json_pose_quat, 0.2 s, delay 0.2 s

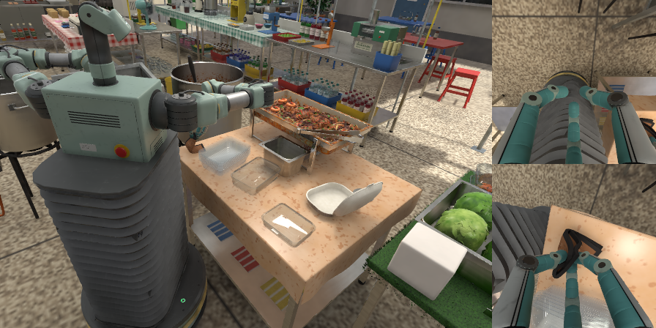R 434 -141 776, -17 28 -94, 48 -81 -33, 4, tips 0 -20 146, 6 -1 147, -4 -3 147. L 390 280 871, 0 0 -100, 97 -26 0, 22, tips 0 19 147, 16 -10 146, -16 -10 147. Camera -740 -488 1449, 82 7 -56, 12 -99 5
{"right": {"position": [0.434, -0.141, 0.776], "rotation": [0.160, -0.950, -0.263, 0.048], "gripper": 0.004, "thumb": [0.000, -0.020, 0.146], "index": [0.006, -0.001, 0.147], "middle": [-0.004, -0.003, 0.147]}, "left": {"position": [0.390, 0.280, 0.871], "rotation": [0.001, 0.793, 0.609, 0.000], "gripper": 0.022, "thumb": [0.000, 0.019, 0.147], "index": [0.016, -0.010, 0.146], "middle": [-0.016, -0.010, 0.147]}}

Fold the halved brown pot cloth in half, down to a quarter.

{"right": {"position": [0.454, -0.161, 0.747], "rotation": [0.303, -0.914, -0.255, 0.085], "gripper": 0.022, "thumb": [0.000, -0.001, 0.136], "index": [-0.022, -0.014, 0.124], "middle": [0.026, -0.015, 0.123]}, "left": {"position": [0.390, 0.280, 0.870]}}
